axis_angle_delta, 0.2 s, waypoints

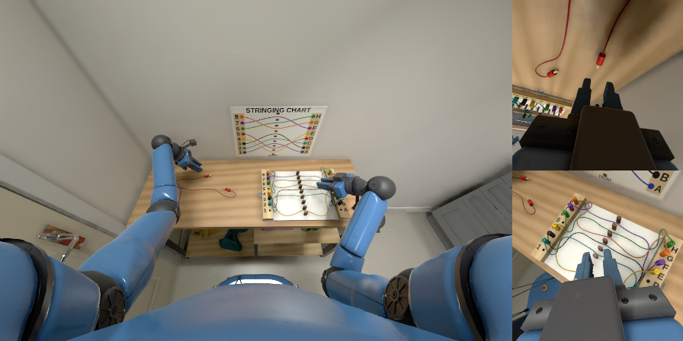R 496 -285 987, 54 46 -71, 65 -76 0, 21. L 658 293 901, 15 -42 -89, 94 33 0, 24. Base. Camera 103 -1 1597, 61 -1 -80, -1 -100 0

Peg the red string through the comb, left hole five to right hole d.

right position: 0.1 0.0 -0.1; rotation: -0.04 0.99 -0.11 0.1
left position: 0.5 -1.0 -3.0; rotation: -0.95 -0.32 0.07 6.7
base: 0.0 0.0 0.0
